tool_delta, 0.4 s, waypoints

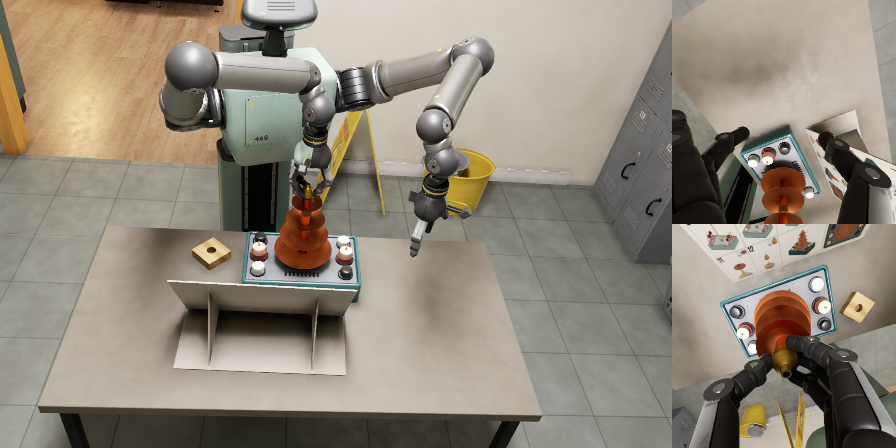R 19 932 1220, -3 100 0, -98 -3 20, 23, tips 0 -20 146, 23 11 145, 0 21 147, -23 10 145. L 304 963 1096, 0 100 0, -46 0 -89, 80, tips 0 50 145, 23 -103 129, 0 -48 146, -23 -103 129. Base. Camera 1245, 6 65 76, 100 -9 0

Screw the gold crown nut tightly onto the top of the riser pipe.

R503500502499496604485t500506498i500500500m500487496r500500500 L500500500500500500499t500499500i500500500m500500500r500499500 B500500500
